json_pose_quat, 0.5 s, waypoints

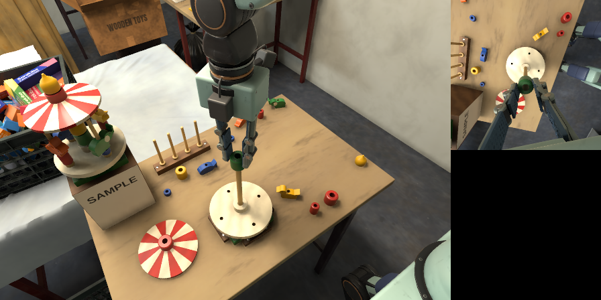R 407 149 247, 0 0 -100, -86 -50 0, 30. Base. Camera 105 330 656, 59 -31 -75, -53 -85 -7
{"arm": {"position": [0.407, 0.149, 0.247], "rotation": [0.001, 0.867, -0.498, -0.001], "gripper": 0.030}, "base": [0.000, 0.000, 0.000]}

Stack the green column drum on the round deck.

{"arm": {"position": [0.407, 0.149, 0.152], "rotation": [0.000, 0.867, -0.498, 0.000], "gripper": 0.022}}
